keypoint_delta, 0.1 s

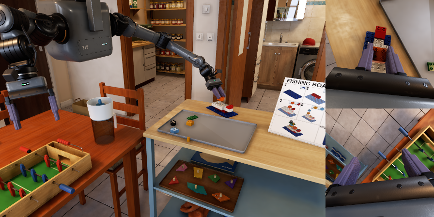R -373 284 615, 18 95 -25, -92 8 -38, 94. L 360 492 1386, 37 62 -69, -88 -1 -48, 30. Base. Camera 591, -1 38 93, 100 2 0

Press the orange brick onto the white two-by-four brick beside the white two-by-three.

R500499499501501500501501500 L511508479509500505492499496 B500500500
